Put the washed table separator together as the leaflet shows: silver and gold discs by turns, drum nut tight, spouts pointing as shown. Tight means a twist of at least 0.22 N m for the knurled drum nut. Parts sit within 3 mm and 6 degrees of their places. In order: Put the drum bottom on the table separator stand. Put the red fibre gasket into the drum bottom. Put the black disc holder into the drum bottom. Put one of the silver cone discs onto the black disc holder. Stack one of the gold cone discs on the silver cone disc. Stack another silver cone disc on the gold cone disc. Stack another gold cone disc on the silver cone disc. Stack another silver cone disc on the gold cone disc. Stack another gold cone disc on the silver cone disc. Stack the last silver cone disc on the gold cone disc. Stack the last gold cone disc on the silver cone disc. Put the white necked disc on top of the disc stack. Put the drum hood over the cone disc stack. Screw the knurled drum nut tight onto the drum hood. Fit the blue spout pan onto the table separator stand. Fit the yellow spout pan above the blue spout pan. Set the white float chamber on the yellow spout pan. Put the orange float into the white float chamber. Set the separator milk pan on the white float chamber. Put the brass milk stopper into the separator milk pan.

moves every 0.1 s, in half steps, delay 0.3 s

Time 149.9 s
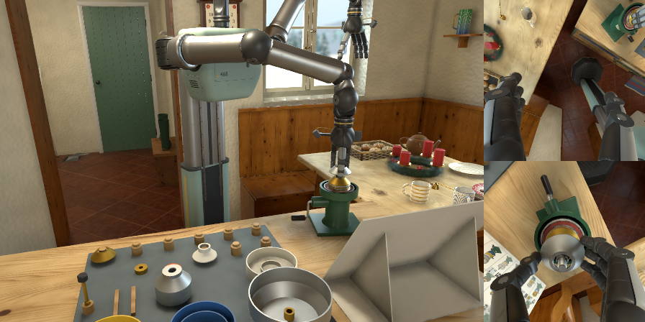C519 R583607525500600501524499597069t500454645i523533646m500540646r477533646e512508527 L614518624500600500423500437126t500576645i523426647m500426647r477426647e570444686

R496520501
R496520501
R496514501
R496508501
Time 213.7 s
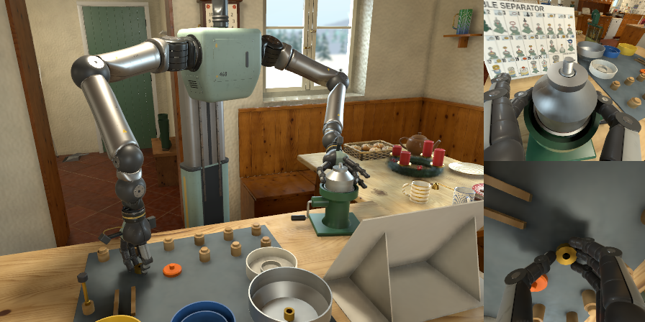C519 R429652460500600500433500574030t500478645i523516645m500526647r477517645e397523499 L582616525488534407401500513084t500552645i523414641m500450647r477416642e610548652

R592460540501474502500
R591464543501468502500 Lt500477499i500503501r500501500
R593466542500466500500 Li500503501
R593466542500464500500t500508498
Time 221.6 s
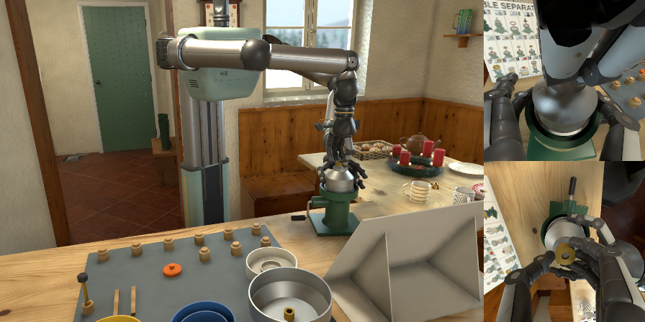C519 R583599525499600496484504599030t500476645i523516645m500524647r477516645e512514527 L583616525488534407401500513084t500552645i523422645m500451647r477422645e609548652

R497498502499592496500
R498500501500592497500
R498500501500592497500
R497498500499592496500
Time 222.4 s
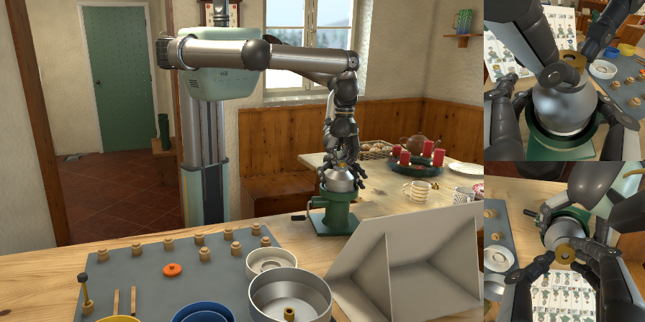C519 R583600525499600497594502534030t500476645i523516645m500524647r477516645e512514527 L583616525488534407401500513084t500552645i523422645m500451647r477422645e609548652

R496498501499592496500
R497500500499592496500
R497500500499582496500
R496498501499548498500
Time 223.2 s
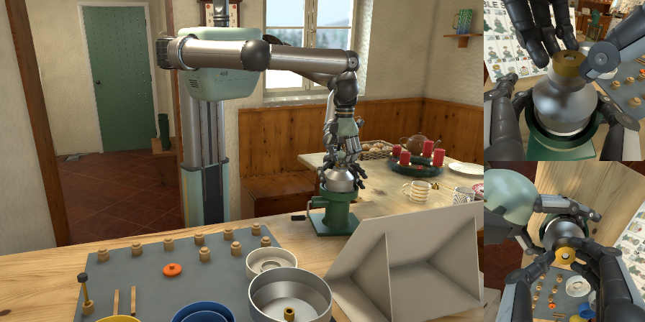C519 R583600525499600497562498421030t500477645i523516645m500525647r477516645e512514527 L583616525488534407401500513084t500552645i523422645m500451647r477422645e609548652

hold
hold
hold
R496498501
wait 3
R496498501500492500500t500508497m500489497
R497500500500480500500t500504499m500495499e502490503
R497500500500446500500t500499500m500501500e502468503 Le500500497
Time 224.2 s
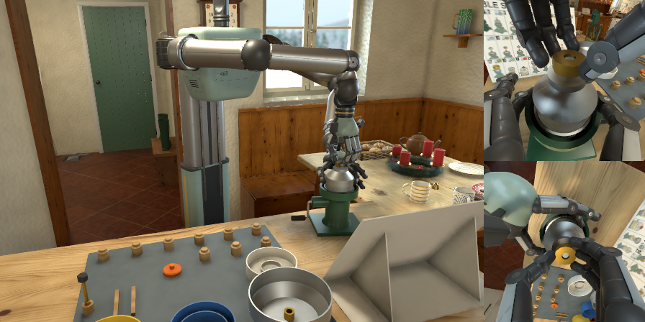C519 R583600525499600497561498421030t500477645i523516645m500525647r477516645e512514527 L583616525488534407401500513084t500552645i523422645m500451647r477422645e609548652

R497498500500414500500i500501500r500501500e501448507
R497498500501400502500t500499500m500501500e504446512
R492500499501396504500i500502500m500501500r500502500
R496496498500396503500t500499500i500503500m500503500r500503500
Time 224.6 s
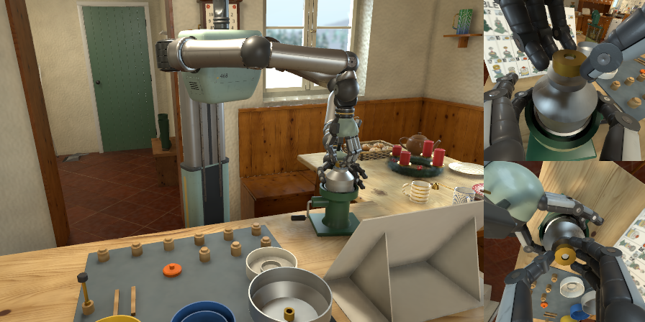C519 R583600525499600497576499435031t500476645i523516645m500525647r477516645e512511527 L583616525488534407401500512084t500552645i523422645m500451647r477422645e610549653

R497498500501396502500t500495500i500508501m500506500r500508501
R497498500501398502500t500492499i500511501m500507500r500510501
R497498500501396504500m500504500r500509501e505504506
R496498501501396504500t500497499i500506501m500501500r500506501
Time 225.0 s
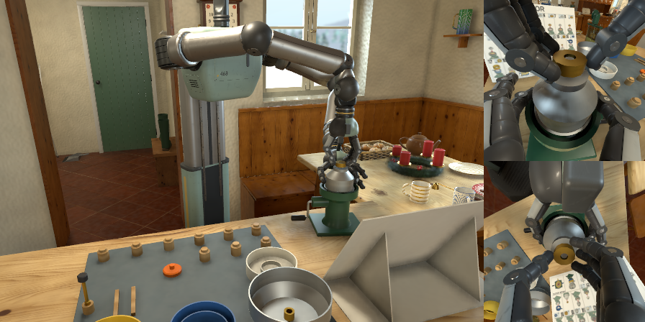C519 R583600525499600497600501507035t500474646i523518645m500527647r477518645e512501529 L583616525488534407401500512084t500552645i523422645m500451647r477422645e609548652

R496500501501396504500t500500499m500498500e506508508
R496498501500396503500t500501500i500502500r500502500e505510506
R496498501500396503500e505508506
R496496501502396503500i500501500r500501500e505504506
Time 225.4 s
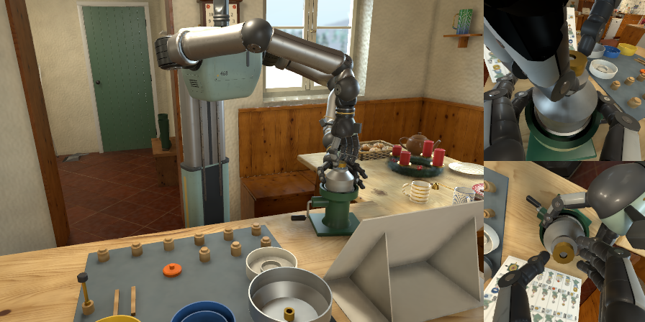C519 R583600525499600498566502575048t500467645i523528646m500532647r477528646e513499530 L583616525488534407401500513084t500552645i523422645m500451647r477422645e609548652

R496498501502396503500e506506508
R496500501500398503500e505508506
R496498501500396503500e505506506
R496498501501398504500e505506506
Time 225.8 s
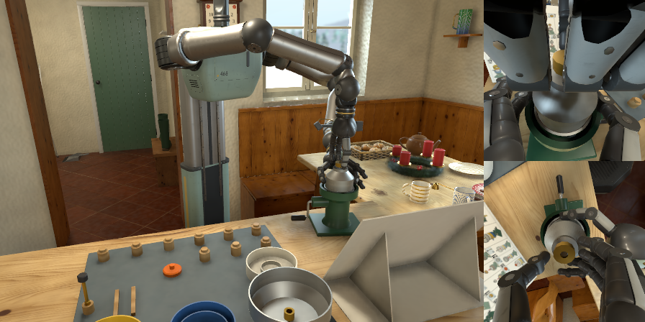C519 R583600525499600498493502600045t500468645i523530646m500530647r477530646e513499530 L583616525488534407401500513084t500552645i523422645m500451647r477422645e609548652

R496498501501396504500e505504506
R494498502500396503500e504506505
R496498501500396503500
R496500501501396504500e504506505
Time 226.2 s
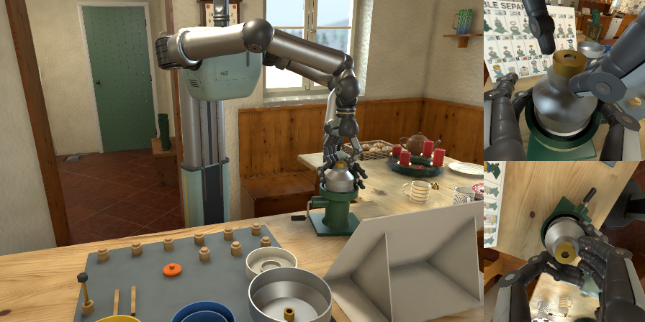C519 R583600525498600498425500566045t500468645i523530647m500530647r477530647e513500530 L583616525488534407401500513084t500552645i523422645m500451647r477422645e609548652

R497496502502396503500
R496498501502396503500e502506503
R496498501500396503500e502506503
R496500501500396503500e504506505
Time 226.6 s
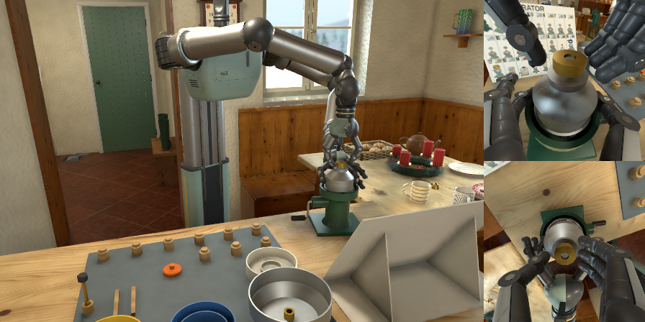C519 R583600525498600497400498494045t500468645i523530647m500530647r477530647e513499531 L583616525488534407401501513084t500552645i523422645m500451647r477422645e609548652

R496496501500394503500e504502505
R496498501502396503500
R496498501502406503500
R496498501501440502500
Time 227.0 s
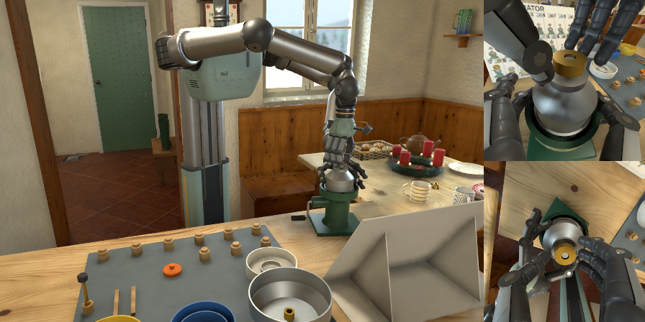C519 R583600525499600496434496425045t500468645i523530647m500530647r477530647e513499531 L583616525488534407401500513084t500552645i523422645m500451647r477422645e610548652

hold
hold
hold
R497498502499508498500t500503500i500497500m500496500r500497500
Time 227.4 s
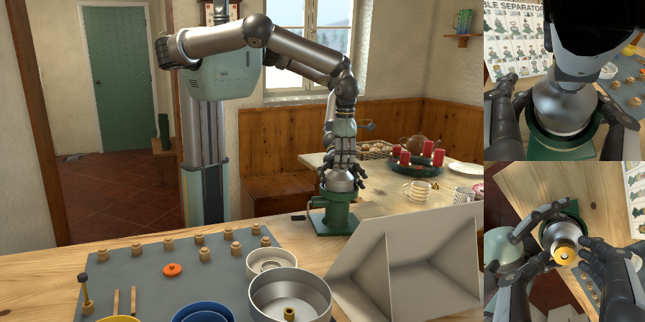C519 R583600525499600497490497401045t500468645i523530647m500530647r477530647e513496531 L583616525488534407401500513084t500552645i523422645m500451647r477422645e609548652

R497498502499522498500t500507500i500493500m500494500r500493500
R494498502499556498500t500510500i500490500r500490500
R494498502500592497500t500505500i500495500m500494500r500495500
R496498501499608496500t500505500i500495500m500499500r500495500
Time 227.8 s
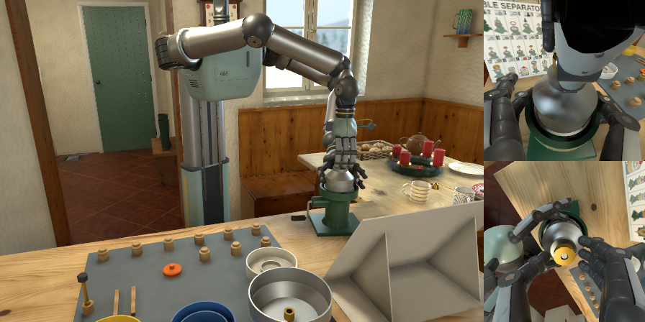C519 R583600525499600497492497400044t500468645i523530647m500530647r477529647e513496531 L583616525488534407401500513084t500552645i523422645m500451647r477422645e609548652

R496500501499608496500t500503499i500499500m500496499r500499500
R496500501499610496500t500511496i500495498m500493497r500495498
R496498501499608496500t500518493i500492497m500488496r500492497
R494498502500608497500m500487496e505512506
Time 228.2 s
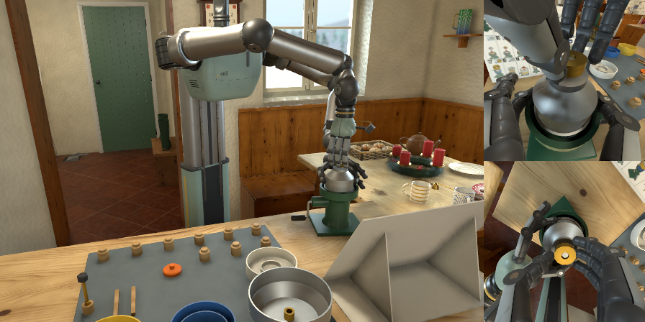C519 R583600525499600497438497422033t500475645i523522647m500525647r477521647e513500530 L583616525488534407401500513084t500552645i523422645m500451647r477422645e609548652

R494498502500610497500t500517494i500494498m500485496r500494498
R494498502498610497500t500515495i500497500m500484496e506506508
R494498502498610497500r500498500e506502508
R495498504499608496500t500513495m500485496r500499500e504502505
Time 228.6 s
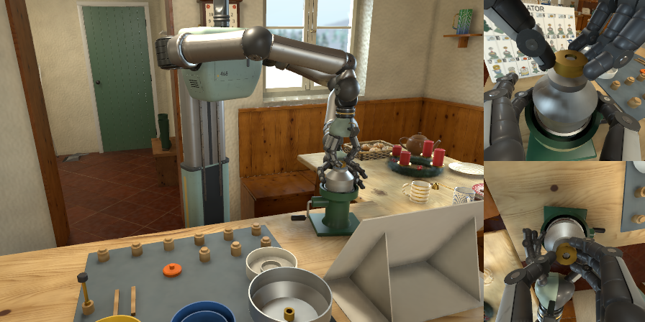C519 R583600525499600497400499492030t500479644i523515644m500526647r477515644e513505529 L583616525488534407401501513084t500552645i523422645m500451647r477422645e610548652

R495498504499608496500t500512496i500501501m500485497r500500501e504504505
R495498504499608496500t500511496i500501500m500486497e502504503
R495498504499610496500t500510497i500502500m500487497r500501500e502504503
R495498504499608496500t500509497i500502500m500489498r500501500e501500502
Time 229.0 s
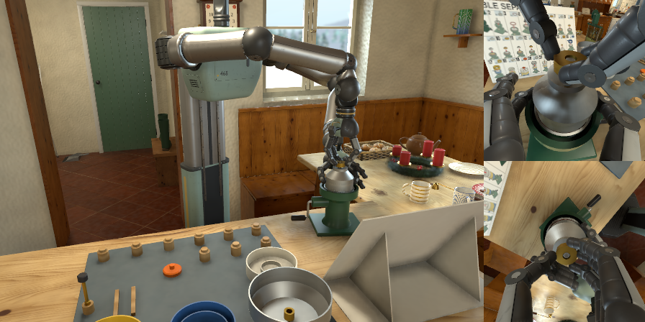C519 R583600525499600497427501568030t500479644i523512644m500526647r477513644e513505529 L583616525488534407401501513084t500552645i523422645m500451647r477422645e609548652

R497498502499610496500m500488497e502502503
R497498502499608496500t500508497e502508503
R497500502499608496500t500508498e502504503
R498500501499608496500e504500505
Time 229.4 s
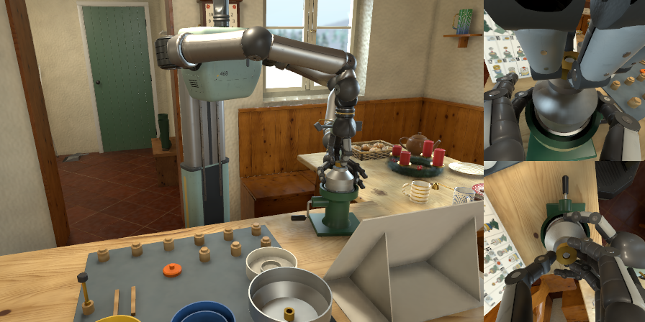C519 R583600525499600497501503600030t500478644i523514644m500526647r477514645e512505528 L583616525488534407401501513084t500552645i523422645m500451647r477422645e610548652

R498498501499610496500t500510497e504502505
R498498501499610496500e505504509
R498500501499608496500e505506509
R498498501499608496500e504506505
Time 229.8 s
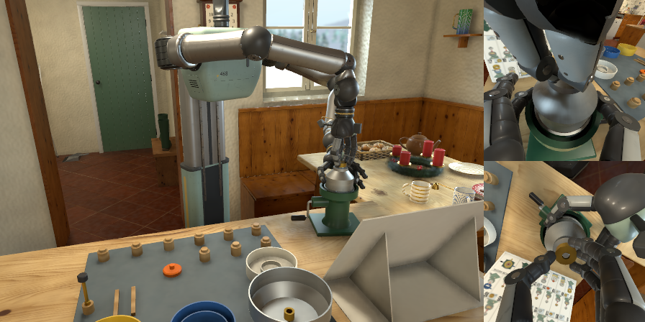C519 R583600525499600498574502568031t500477645i523515644m500526647r477514645e512505528 L583616525488534407401500513084t500552645i523422645m500451647r477422645e610548652

R497498500498610494500e501504504
R499500498496608495500e505508506
R497498500499602496500
R497498500500566497500
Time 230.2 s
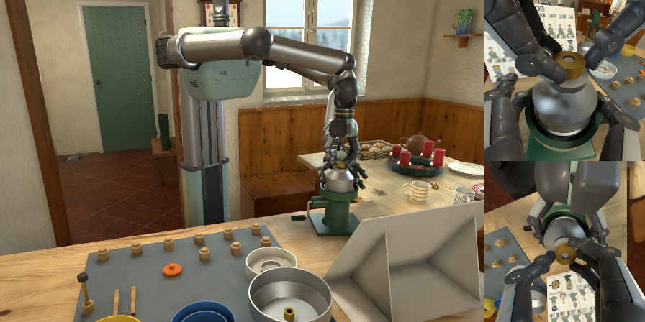C519 R583600525499600498600501492030t500477645i523515644m500525647r477514645e512505528 L583616525488534407401500513084t500552645i523422645m500451647r477422645e609548652

hold
hold
hold
R499498498499492498500t500505499m500495499
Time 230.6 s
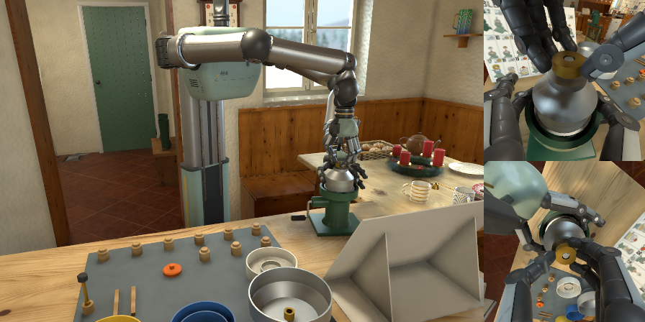C519 R583600525499600497572499431030t500478645i523515644m500526647r477515645e512507527 L583616525488534407401500513084t500552645i523422645m500451647r477422645e609548652

R499498498500478500500t500499500m500499500
R499498498498446501500i500501500m500501500r500501500
R499498498498414501500e503480508
R498498497500398503500t500500499i500502500m500502500r500502500
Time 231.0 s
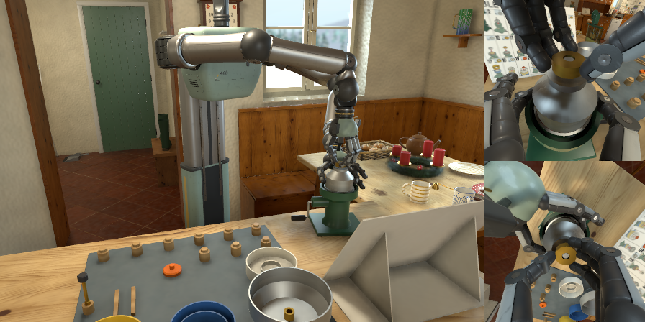C519 R583600525499600497572498431031t500477645i523515644m500526647r477515645e512507527 L583616525488534407401500513084t500552645i523422645m500451647r477422645e609548652

R496496498500394503500i500502500m500502500r500502500
R496498498501396502500t500497500i500506501m500505500r500506501
R498498497502394503500t500494500i500511501m500506500r500511501
R497498500501396504500t500493500i500511502m500504500r500511502e506496511
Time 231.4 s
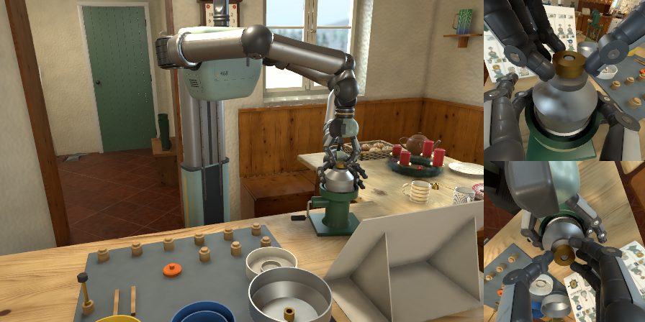C519 R583600525500600497596499471034t500475645i523515645m500526647r477515645e512503528 L583616525488534407401500513084t500552645i523422645m500451647r477422645e609548652

R498496501500398503500t500494500i500509501m500501500r500509501e504506505
R496498501500396503500t500498500m500499500
R494498499501396504500t500501500e506498511
R496498501501396504500e506508508
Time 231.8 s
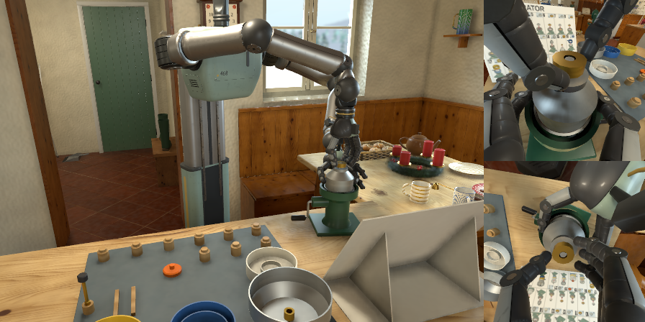C519 R583600525500600498583502555045t500469645i523525646m500532647r477525646e513500529 L583616525488534407401500513084t500552645i523422645m500451647r477422645e609548652

R496498501501398502500m500499499e505510506
R496498501501396502500e505506506
R496498501500396503500m500499500e506508508
R496498501500398503500e507508509
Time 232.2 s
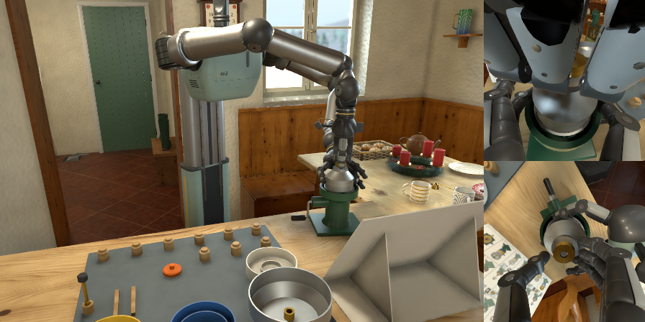C519 R583600525499600498520502598046t500468645i523529646m500531647r477530646e513500530 L583616525488534407401500513084t500552645i523422645m500451647r477422645e610548652

R494500502501394504500e506508508
R496498501501398504500e506506508
R496498501500398503500e505508506
R496498501501398502500
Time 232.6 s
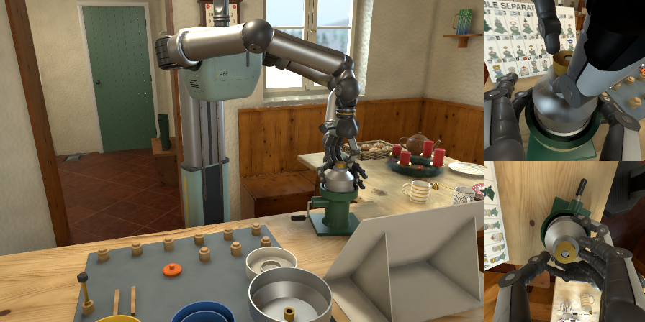C519 R583600525499600498445501583044t500468645i523530646m500530647r477530646e513500530 L583616525488534407401500513084t500552645i523422645m500451647r477422645e610548652

R496498501502396503500e504506505
R496498501501396504500
R496498501500396503500e505508506
R497496502500394503500
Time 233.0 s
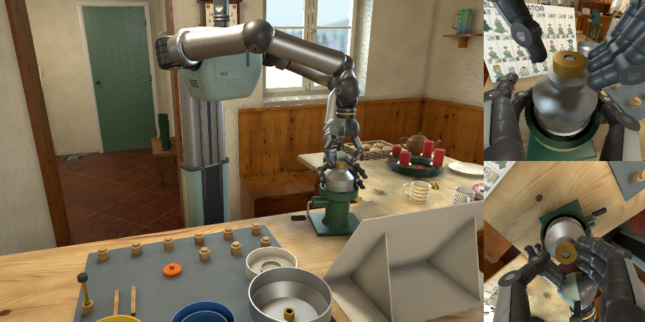C519 R583600525499600498402499521044t500468645i523530646m500530647r477530646e513500531 L583616525488534407401500513084t500552645i523422645m500451647r477422645e609548652

R496498501501398502500e504506505
R496498501501398502500e502512499
R494500499500398503500
R496498501500396503500
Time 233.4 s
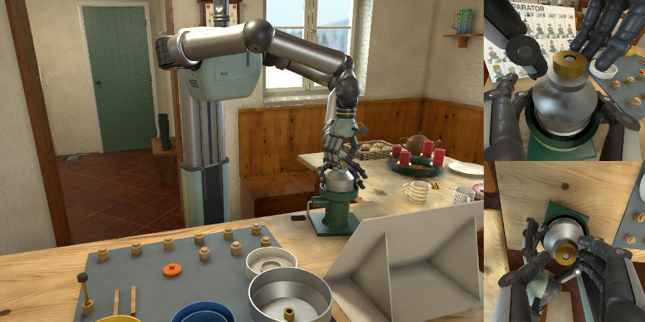C519 R583600525498600497416497445044t500468645i523530646m500530647r477530646e514499531 L583616525488534407401500513084t500552645i523422645m500451647r477422645e610548652

R497498502501402504500
R497498502501440502500
R496498501500478500500
hold
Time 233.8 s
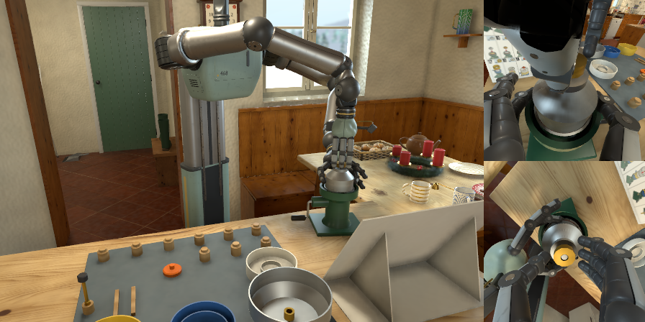C519 R583600525499600496479496402044t500468645i523530646m500530647r477530646e513497531 L583616525488534407401500513084t500552645i523422645m500451647r477422645e609548652

hold
R496498501500508500500t500502500i500499500m500498500r500499500
R496498501502522499500t500505500i500495500m500494500r500495500
R496498501500554497500t500508500i500492500r500492500
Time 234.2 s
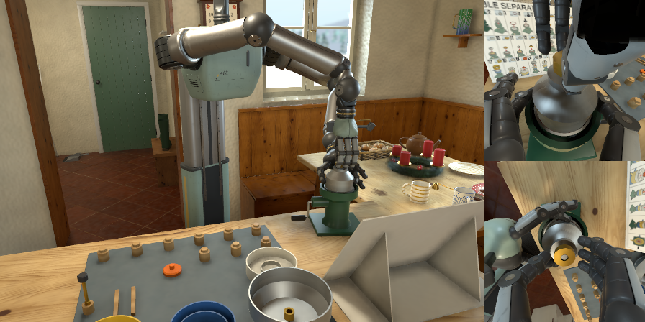C519 R583600525499600496506496400044t500468645i523530646m500530647r477530646e514495533 L583616525488534407401500513084t500552645i523422645m500451647r477422645e609548652

R496498501499586496500t500505500i500496500m500495500r500495500
R494498502499602496500t500505500i500496500m500495500r500495500
R494498502499602496500t500505500i500496500m500499500r500496500
R494498502498602497500t500507498i500497499m500495498r500497499
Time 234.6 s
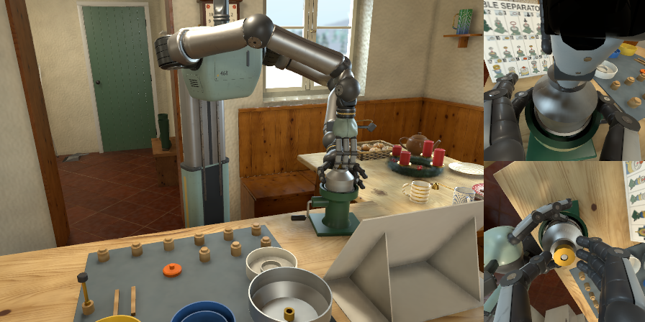C519 R583600525499600497486497401036t500472645i523526646m500526647r477526646e513497532 L583616525488534407401500513084t500552645i523422645m500451647r477422645e609548652

R494500505498602497500t500514495i500494498m500491497r500494498
R494500502499602496500t500519492i500492497m500487496r500492497
R494498502499602496500t500516493i500494498r500494498e504514505
R493498501499602496500t500516494i500495499m500484496r500495499e507506509
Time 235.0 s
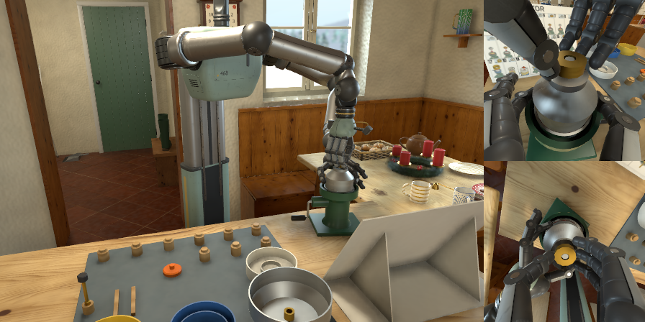C519 R583600525499600497420497439032t500476645i523521646m500525647r477521646e513502529 L583616525488534407401500513084t500552645i523422645m500451647r477422645e609548652

R494498502499602496500t500515495e505504509 Le497504500
R494498502499604496500t500514495r500498500e503500508
R495498504499604496500t500511496i500501501m500484496r500499500
R497498502499604496500t500512496e504504505
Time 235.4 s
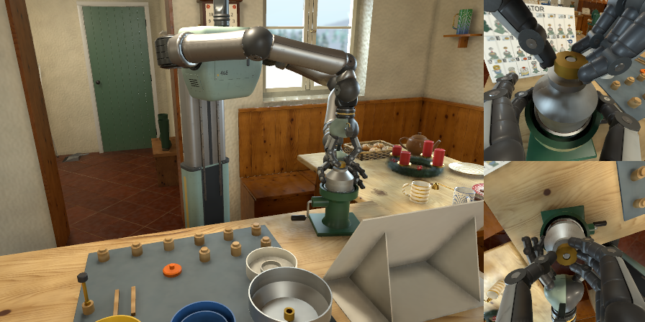C519 R583600525499600496401499512029t500479644i523514644m500526647r477514644e513505529 L583616525488534407401501513084t500553645i523422645m500451647r477422645e609547652

R496498501499604496500m500485497r500501500e504498505
R495498504498602497500t500511497m500486497e506500508
R497498502499602496500t500510497i500501500e504502505
R498498501498602494500t500509497i500502500m500487497e502506503
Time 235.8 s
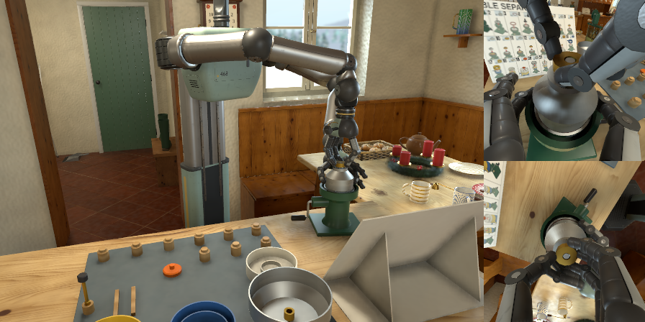C519 R583601525499600497438502579029t500479644i523513644m500526647r477514644e513506529 L583616525488534407401501513084t500553645i523422645m500451647r477422645e609548652

R498500501496604495500t500509497m500488497e505504506
R498500501498602497500i500502501r500501501e507502509
R498498501499602496500e504504505
R498498501498606494500e501504502
